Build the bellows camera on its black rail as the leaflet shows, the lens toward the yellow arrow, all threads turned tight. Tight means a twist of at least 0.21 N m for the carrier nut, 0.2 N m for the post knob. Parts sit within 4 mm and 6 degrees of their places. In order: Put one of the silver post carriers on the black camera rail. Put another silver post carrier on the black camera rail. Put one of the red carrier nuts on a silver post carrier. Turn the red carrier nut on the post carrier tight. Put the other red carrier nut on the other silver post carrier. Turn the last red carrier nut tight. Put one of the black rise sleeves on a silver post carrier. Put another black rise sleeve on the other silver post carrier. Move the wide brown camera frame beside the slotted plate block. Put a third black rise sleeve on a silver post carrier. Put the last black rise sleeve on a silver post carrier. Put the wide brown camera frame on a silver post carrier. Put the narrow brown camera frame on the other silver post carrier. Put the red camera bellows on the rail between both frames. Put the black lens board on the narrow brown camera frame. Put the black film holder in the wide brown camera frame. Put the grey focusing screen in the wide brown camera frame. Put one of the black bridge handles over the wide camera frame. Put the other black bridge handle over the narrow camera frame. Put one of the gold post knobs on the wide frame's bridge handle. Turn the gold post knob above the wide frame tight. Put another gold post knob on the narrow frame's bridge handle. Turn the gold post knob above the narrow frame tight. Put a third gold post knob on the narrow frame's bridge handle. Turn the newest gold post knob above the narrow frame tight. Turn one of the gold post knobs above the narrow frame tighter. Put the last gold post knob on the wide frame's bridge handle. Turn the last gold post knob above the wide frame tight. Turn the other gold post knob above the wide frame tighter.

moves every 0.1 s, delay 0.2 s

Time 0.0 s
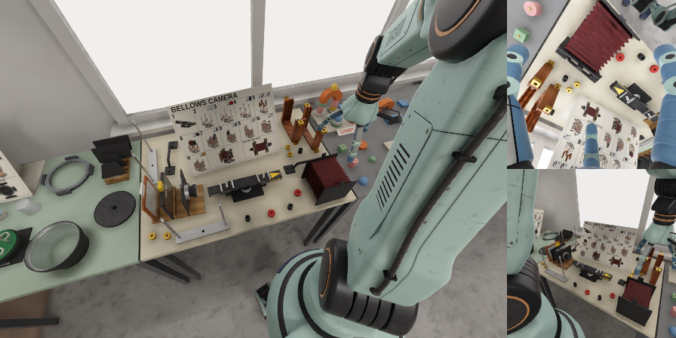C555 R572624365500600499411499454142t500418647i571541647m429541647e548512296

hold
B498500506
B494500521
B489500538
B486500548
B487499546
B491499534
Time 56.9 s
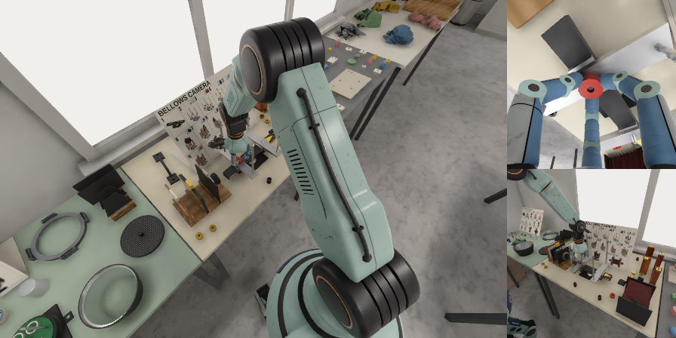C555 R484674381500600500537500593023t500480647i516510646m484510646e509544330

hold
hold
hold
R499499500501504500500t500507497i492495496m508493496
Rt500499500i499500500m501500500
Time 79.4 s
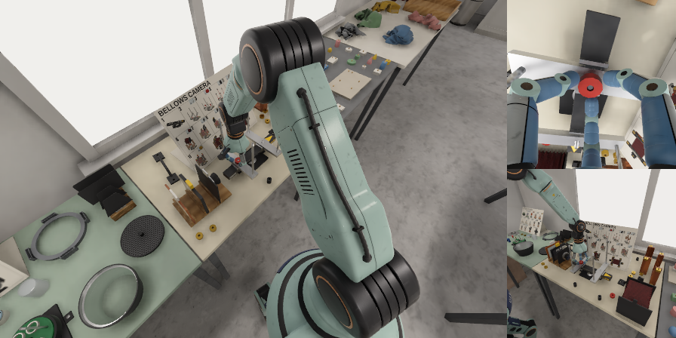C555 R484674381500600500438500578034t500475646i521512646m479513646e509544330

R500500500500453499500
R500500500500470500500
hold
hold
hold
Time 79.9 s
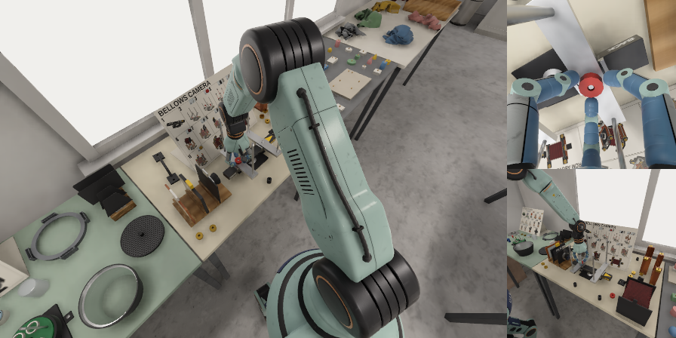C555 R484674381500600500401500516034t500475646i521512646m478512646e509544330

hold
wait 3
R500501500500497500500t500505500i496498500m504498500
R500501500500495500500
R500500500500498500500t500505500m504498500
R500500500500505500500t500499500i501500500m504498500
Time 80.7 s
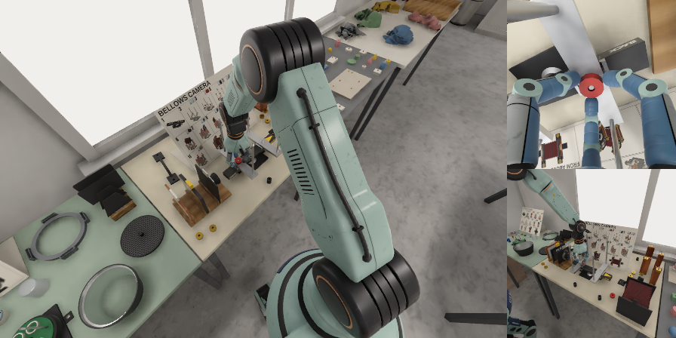C555 R484674381500600500401500511028t500478647i519511646m481511646e509544330

R500500500500523500500t500499499m504498500
R500500500500541500500t500504499i497498499m502499499
R500500500500548500500t500509497i491495496m507495496
R500500500500549500500t500513495i486492493m512491492
R500500500500550501500t500514494i484491492m515489491
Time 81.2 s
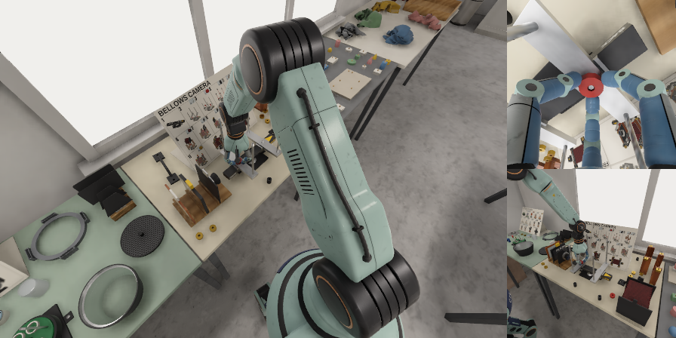C555 R484674381500600500419500558025t500479647i518510646m484511647e509544330

R500500500500550501500
R500500500500550500500i486492493
R499500500500550500500
R499499500500549501500
R499499500500549501500
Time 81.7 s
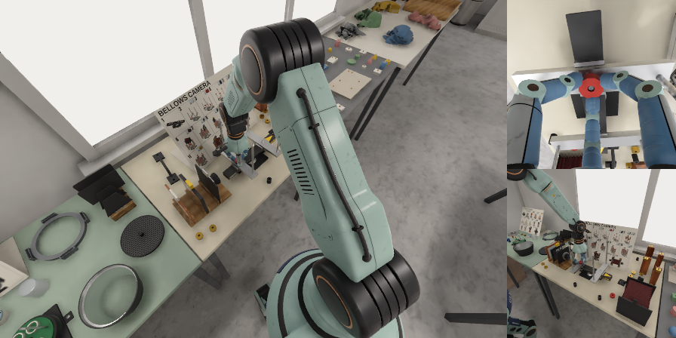C555 R484675381500600500491500600023t500480646i516510645m484511646e509545330

R499500500500550500500
R499499500500547500500
R499499500500528500500
R499500500501510500500
hold
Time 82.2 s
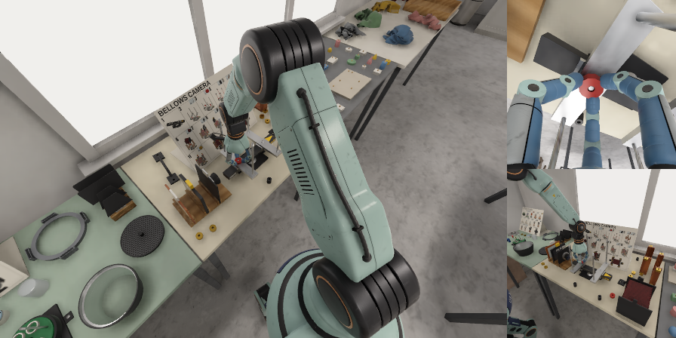C555 R484675380500600499571500571023t500480646i516511646m484511646e509545330

Ri487490493
R499499501500500500500t500510496i490492495m511491494
R499499501500503500500t500503499i497497499m504497499
Rt500499500i501501500m499501500
R499500500500484500500t500497500i503502500m498501500
R500500500500461500500t500497499m498501499
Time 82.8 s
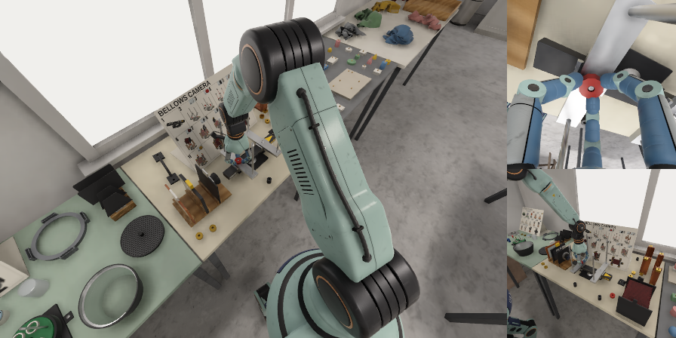C555 R484674381500600500575500566024t500480647i516511646m484511646e509544330

R500500500500450500500t500498500
R500500500500449500500t500498500m499501500
R500500500500449500500i501500500m498500500
R500500500500449500500
R500500500500449499500i501500500
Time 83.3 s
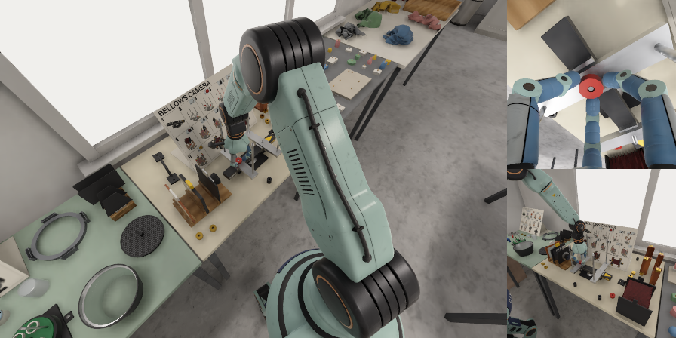C555 R484674381500600500519500598031t500476646i519513646m481513646e509544330

R500500500500449499500i501500500m499500500
R500500500500449500500i501500500
R500500500500450500500
R500500500500450500500
R500500500500453500500i501500500
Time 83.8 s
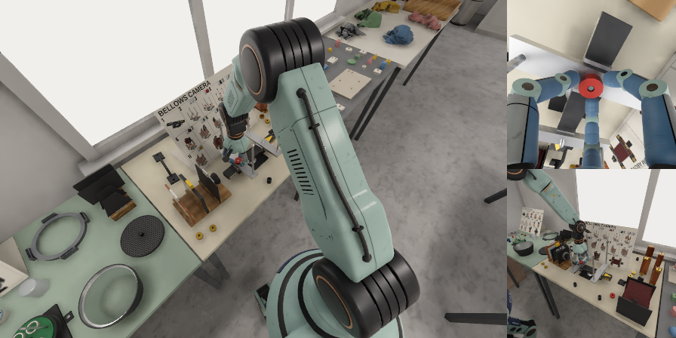C555 R484674381500600500430500571033t500476646i521512646m479513646e509544330

R500500500500470500500
hold
hold
hold
R500500500501497500500t500505500i497498500m503498500
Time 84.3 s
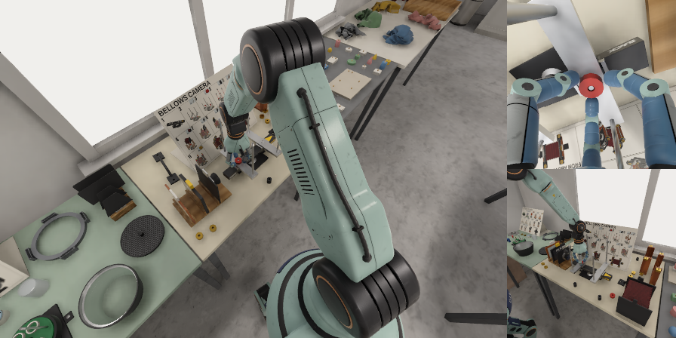C555 R484674380500600500401500514033t500476646i521512646m479513646e509544330

R500500500501495500500
R500500500500498500500t500505500i497498500m503498500
R500500501500506500500t500499500i497498500m503498500
R500500500500524500500i497498501m499500501
R500500500500540500500t500504499i498499499m502498499
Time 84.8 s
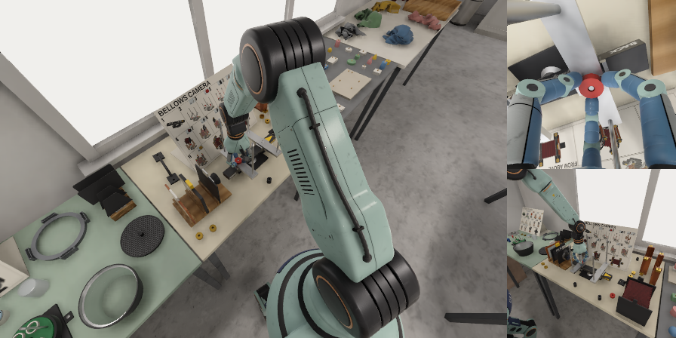C555 R484674381500600500401500511027t500479647i519511646m481511646e509544330

R500500500500547500500t500510497i492496496m508495496
R500500501500550500500t500514494i486493492m514491492
R499500501500550501500t500514494i483493491m515491492
R499499501500550501500t500513494
R500499501500549501500i484494492
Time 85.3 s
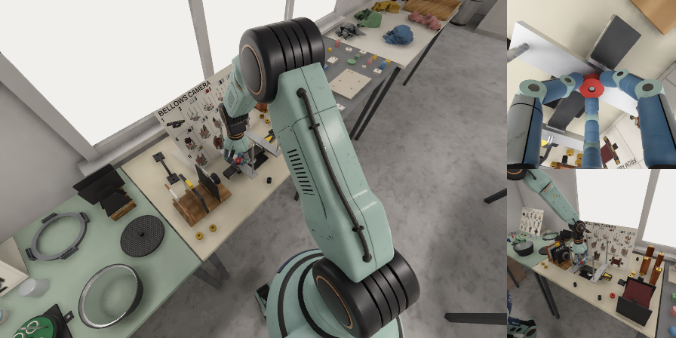C555 R484675380501600500439500579023t500481646i518508646m483510646e509544330

R500499501500549501500
R500499501500549500500
R500499501500550500500
R500499501500550501500
R500499501500547501500
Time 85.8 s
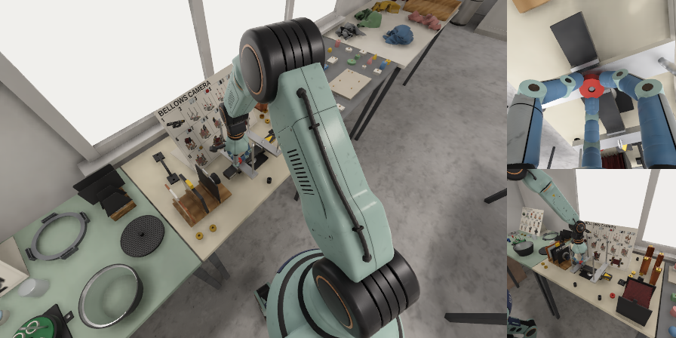C555 R484675380500600500518500598023t500481646i518508646m483510646e509544330

R500499501500529500500i483495492m513490493
hold
hold
hold
R501499500501504500500t500506498i492497497m508496497
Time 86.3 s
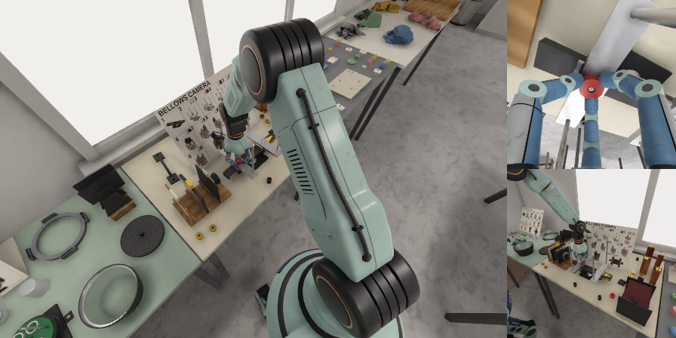C555 R484675381500600499573500568023t500481646i517509646m482509646e509545330

Rt500501500i500499500m501500500
R500499500500484500500t500498500i502501500m498501500
R500500500500462500500t500497500i503502500m497502500
R500500500500452500500t500498499
R500500500500449500500i501501500
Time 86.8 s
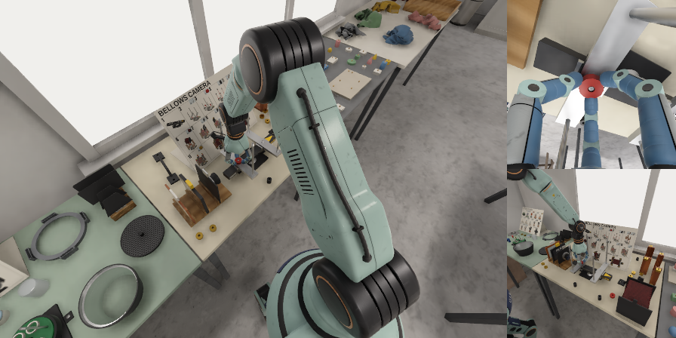C555 R484674381500600500562500579027t500478647i518510646m480510646e509544330

R500500500500449499500t500498500
R500500500500449499500i501501500
R500500500500449500500
R500500500500449500500
R500500500500450500500i501501500m499501500
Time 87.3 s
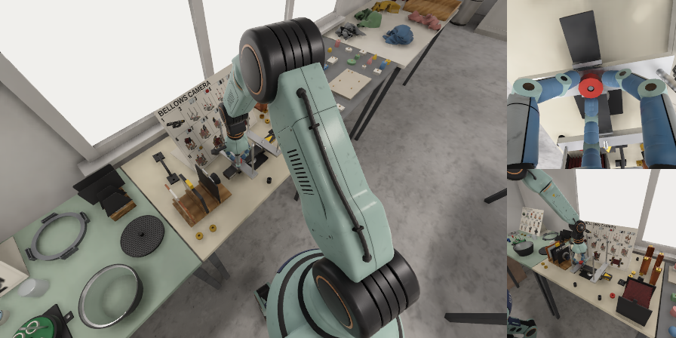C555 R484674381500600500481500598032t500476647i520511646m479512646e509544330

R500500500500449499500
R500500500500449499500
R500500500500452500500
R500500500500470500500
hold
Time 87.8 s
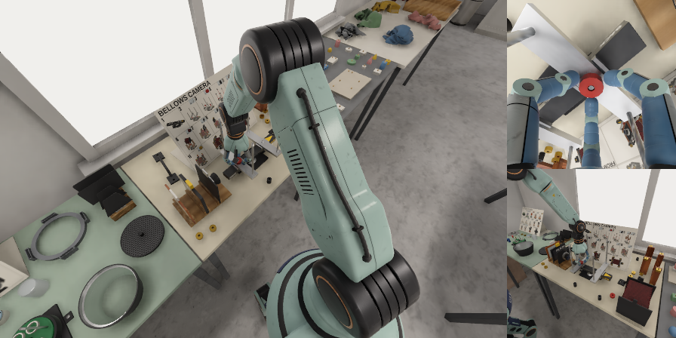C555 R484674381500600500408500540034t500476647i522512646m478513646e509544330

hold
hold
R500500500500497500500t500505500i496498500m504498500
R500500500500495500500
R500500500500498500500t500505500i496498500m504498500
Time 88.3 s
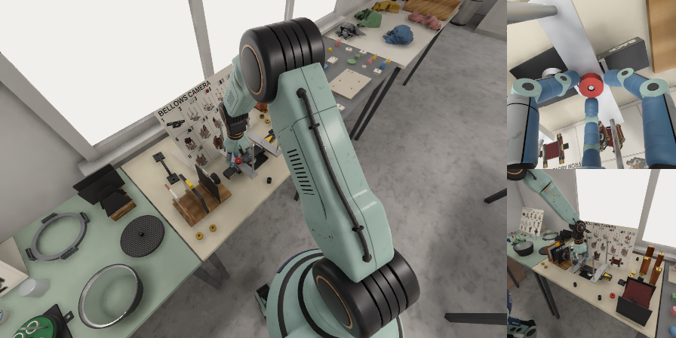C555 R484674381500600500401500514034t500476647i522512646m478513646e509544330

R500500500500506500500t500500499i499499500m504497500
R500500500500524500500t500499499i501500500m504497500
R500500500500541500500t500504499i497498499m502499499
R500500500500548500500t500509497i490495496m508495495
R500500500500549501500t500514495i485492493m513490492
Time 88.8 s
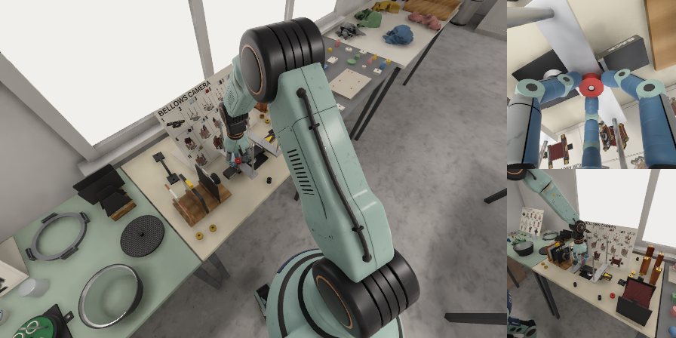C555 R484674381500600500404500526027t500478646i519511647m483511647e509544330

R500500500500549501500t500515494i484491492m516489491
R500500500500549500500t500514494m515489491
R499500500500550500500
R499500500500550501500t500512495i488493493m512490493
R499500500500549501500t500513494i486492492m514489492
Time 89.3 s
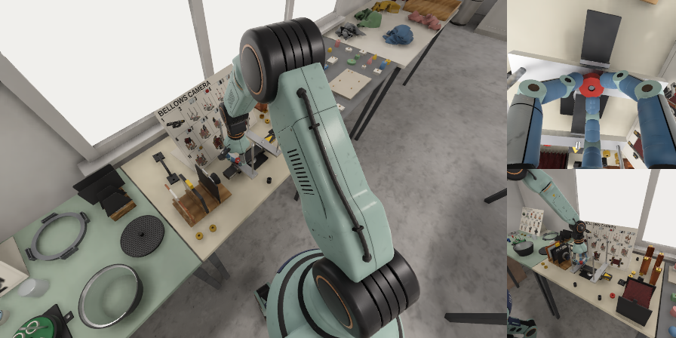C555 R484675381500600500462500593023t500480646i517510646m484511646e509544330

R499499500500550500500t500514494i484492492m514488492
R498499501500551500500i482494492
R500500501500547500500t500511495i484499494m510488493
R501500500500529500500t500509496i486504496m506486495
Rt500511495i483505494m507482493
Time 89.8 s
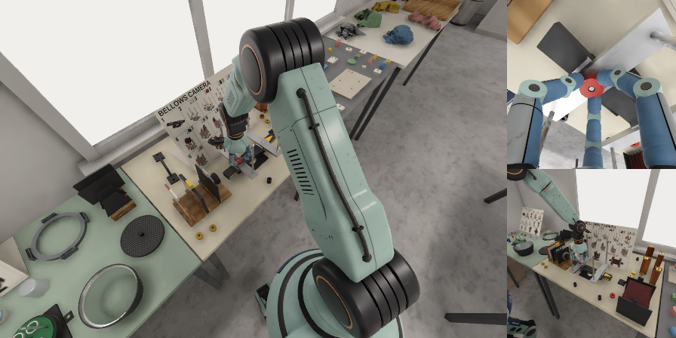C555 R484674380500600500553500585022t500481646i518504645m486514646e509545330

Rt500512494i481505493m509480492
Rt500513494i480505492
Rt500510496i486501495m509488494
R501499500501498500500t500503499i495501499m502495499
R501499500501495500500t500499500i501501500m499500500
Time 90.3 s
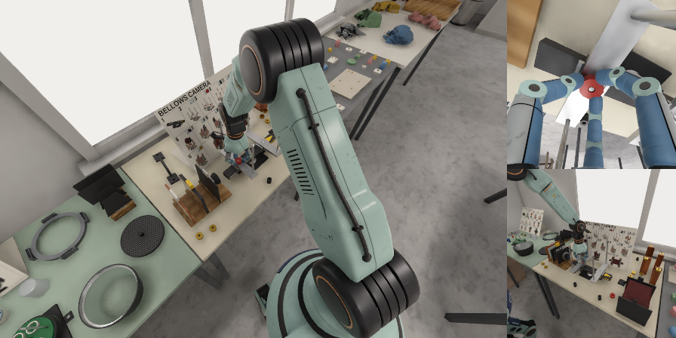C555 R484675380500600499573500569022t500481646i518503645m486515646e509545330

R501500500500495500500t500497500i503502500m497501500
R500500501500496500500t500496500i503503500m496502500
R500500500500496500500i502502500
R500500500500495500500
R500500500500491500500t500499500i500503500m498498500
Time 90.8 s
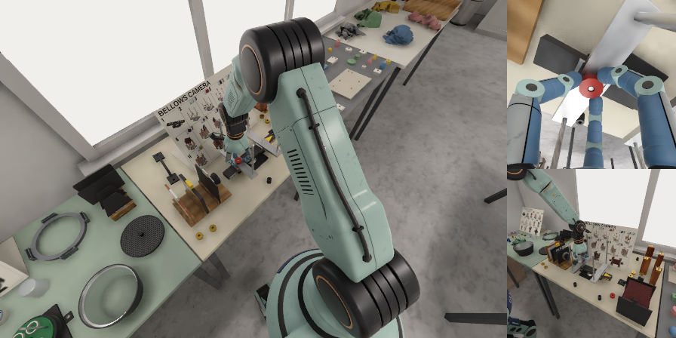C555 R484674381500600500568500573029t500478647i522505646m484516646e509544330

R500500500500486500500t500499500i500505501m497497500
R500500500500474500500i499505501m497497500
R500500500500461500500i500504501m498498500
R500500500500456500500
R500500500500456500500
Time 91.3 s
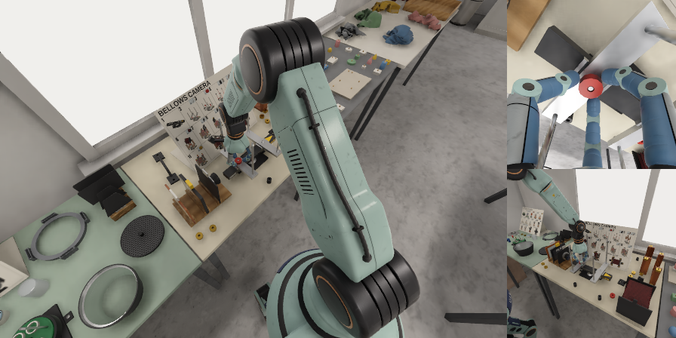C555 R484674381500600500547500588033t500476647i522510646m479514646e509544330

R500500500500456499500i500501500m500499500
R500500500500456499500
R500500500500456500500
R500500500500456500500
R500500500500455500500
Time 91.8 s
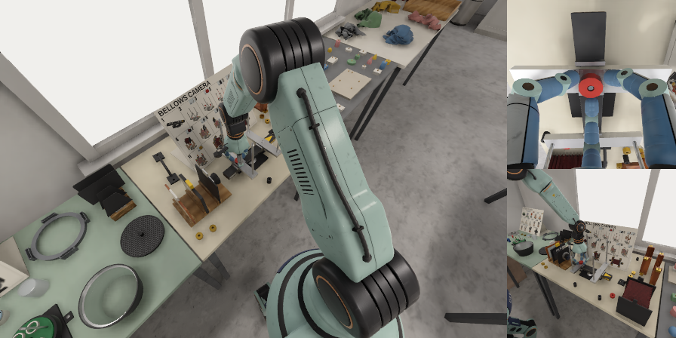C555 R484674381500600500458500591034t500475647i522512647m479513646e509544330

R500500500500456499500
R500500500500456499500
R500500500500459500500
R500500500500475500500
R500500500500491500500
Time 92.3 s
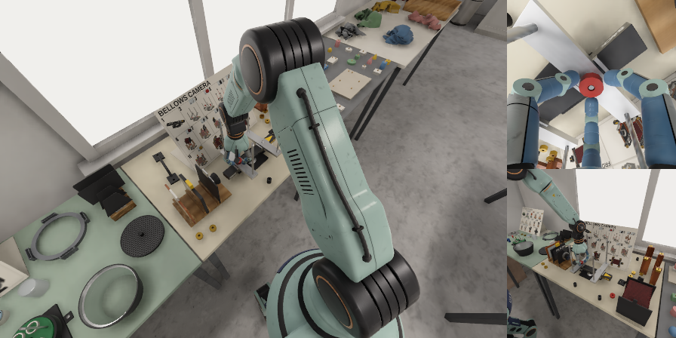C555 R484674381500600500407500536034t500475647i522513647m479512646e509544330

hold
hold
Rt500505500i495497500m504498500
hold
Rt500505500i495497500m504497500
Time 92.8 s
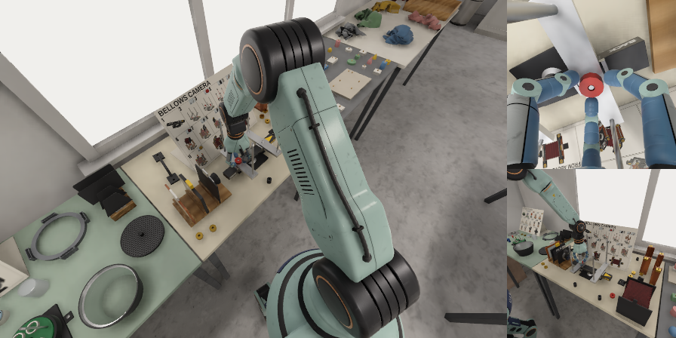C555 R484674381500600500401500514033t500476647i522512647m479512646e509544330

Rt500500499m504497500
Rt500502499i497498499m501499499
Rt500513495i485491492m513492493
Rt500523489i473485483m525486484
Rt500528484i467481474m532482476
R500500500500501500500
R499499500500507500500
R499499500500513500500m530484478
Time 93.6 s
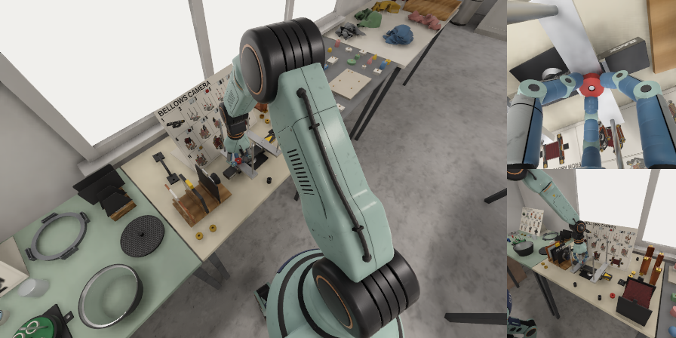C555 R484675381500600500401500514022t500481646i517510647m484509646e509545330

R499499499500515500500
R499499499500515500500
R499499499500512500500
R499499498500509500500i464485475m526481479
R499499498500507500500
